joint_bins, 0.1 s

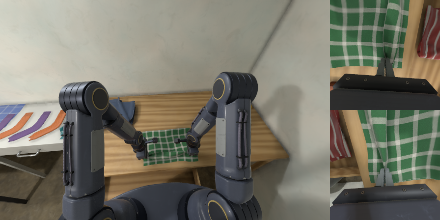R joints -12 50 -17 123 -43 11 -47, 371 -188 826, 0 0 -100, 100 0 0, 2. L joints -20 55 -11 119 -8 8 -69, 378 71 828, 0 -18 -98, -100 0 0, 2. Torso joints 584. Base. Head -6 49. Camera 67 -8 1596, 65 -6 -76, -10 -100 0

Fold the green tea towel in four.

128 129 127 128 128 127 128 3 128 129 128 128 128 127 128 1 128 128 128 128 128 128
